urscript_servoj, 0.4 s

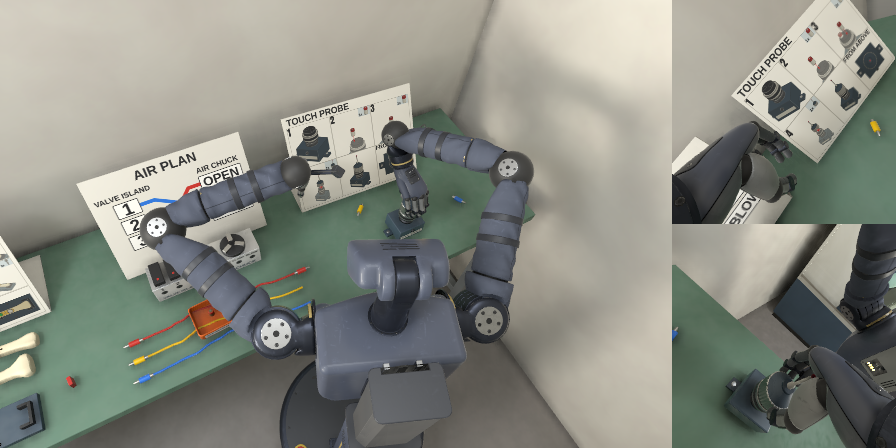R joints 125 19 -127 86 -41 107 20, 459 -166 127, 0 0 -100, -87 -48 0, 51, tips 15 14 124, 21 81 126, 3 80 126, -13 75 122, -27 76 109. L joints 114 48 -88 121 79 -87 72, 485 150 192, 0 0 -100, -100 2 0, 23, tips 15 -28 124, 23 -65 126, 6 -66 126, -10 -41 66, -21 -39 60. Torso joints 583. Base. Camera -262 183 1170, 53 -10 -84, -10 -99 5
servoj([2.1852, 0.3373, -2.2246, 1.4983, -0.7108, 1.8667, 0.3548]) # right
rq_move(119) # right
set_thumb([0.015, 0.014, 0.124]) # right
set_index([0.021, 0.081, 0.126]) # right
set_middle([0.003, 0.080, 0.126]) # right
set_ring([-0.013, 0.075, 0.122]) # right
set_little([-0.027, 0.076, 0.109]) # right
servoj([1.9980, 0.8397, -1.5335, 2.1107, 1.3817, -1.5268, 1.2602]) # left
rq_move(194) # left
set_thumb([0.015, -0.028, 0.124]) # left
set_index([0.023, -0.065, 0.126]) # left
set_middle([0.006, -0.066, 0.126]) # left
set_ring([-0.010, -0.041, 0.066]) # left
set_little([-0.021, -0.039, 0.060]) # left
set_torso([0.583])
set_base([0.000, 0.000, 0.0000])

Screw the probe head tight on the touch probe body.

servoj([2.1860, 0.3399, -2.2241, 1.5015, -0.7120, 1.8639, 0.3549]) # right
rq_move(107) # right
set_thumb([0.015, 0.012, 0.124]) # right
set_index([0.021, 0.082, 0.126]) # right
set_middle([0.003, 0.083, 0.126]) # right
set_ring([-0.013, 0.079, 0.122]) # right
set_little([-0.027, 0.080, 0.109]) # right
rq_move(195) # left
set_thumb([0.015, -0.027, 0.124]) # left
set_base([0.000, 0.000, -0.0003])
